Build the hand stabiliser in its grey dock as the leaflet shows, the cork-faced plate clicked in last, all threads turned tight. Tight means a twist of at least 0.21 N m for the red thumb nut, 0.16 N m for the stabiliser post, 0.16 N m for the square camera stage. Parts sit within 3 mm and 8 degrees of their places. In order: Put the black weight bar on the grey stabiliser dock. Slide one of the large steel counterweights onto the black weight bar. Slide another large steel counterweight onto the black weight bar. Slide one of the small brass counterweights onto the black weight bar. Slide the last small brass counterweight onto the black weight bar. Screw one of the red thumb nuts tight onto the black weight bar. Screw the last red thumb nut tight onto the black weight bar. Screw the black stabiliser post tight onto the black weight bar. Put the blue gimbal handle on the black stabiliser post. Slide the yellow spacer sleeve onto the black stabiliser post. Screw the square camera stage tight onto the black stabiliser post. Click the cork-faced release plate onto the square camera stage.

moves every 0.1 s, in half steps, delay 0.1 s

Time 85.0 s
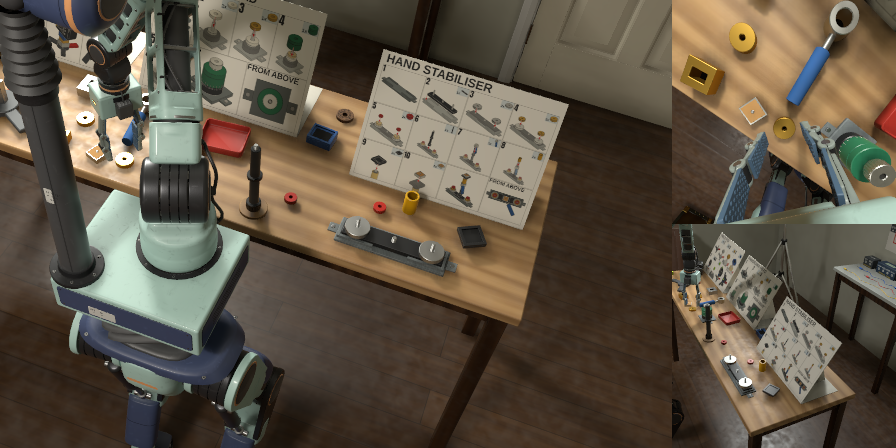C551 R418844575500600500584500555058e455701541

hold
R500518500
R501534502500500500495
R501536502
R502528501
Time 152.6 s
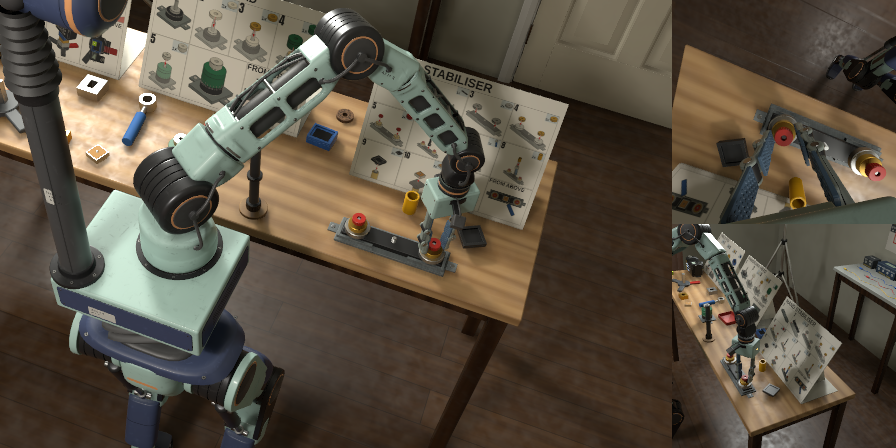C551 R590840517500600500409500458038e528708510

R500500500500380500500
R498500501500380500500
R500498500500380500500
R500500500500380500500
R500500500500380500500
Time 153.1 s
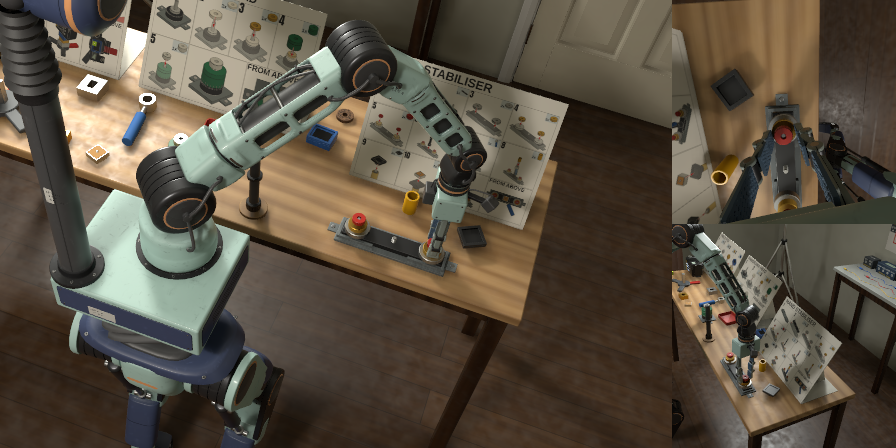C551 R590839517500600500499500400038e532706499

R500500500500380500500
R500500500500382500500
R500500500500382500500
R500500500500380500500e516508451
R500500500501382502500
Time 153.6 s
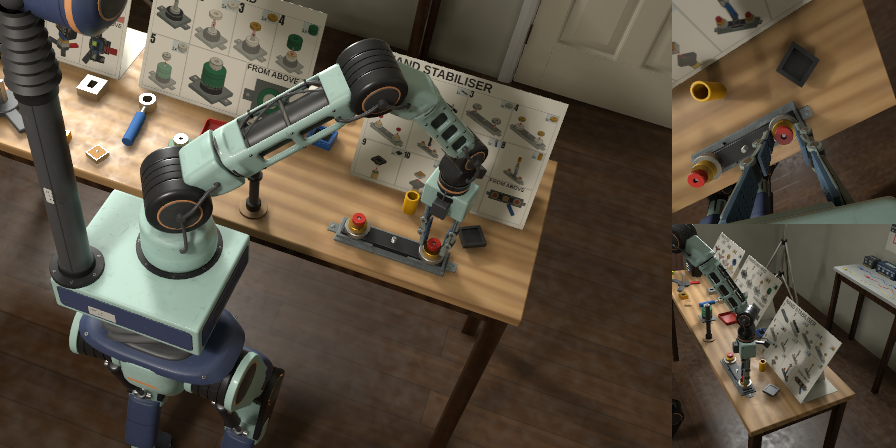C551 R590839517500600500590499455038e536706488

R499500498501382502500
R500500500500380500500
R498500501502380499500
R500500500502382499500
R502500499500380500500
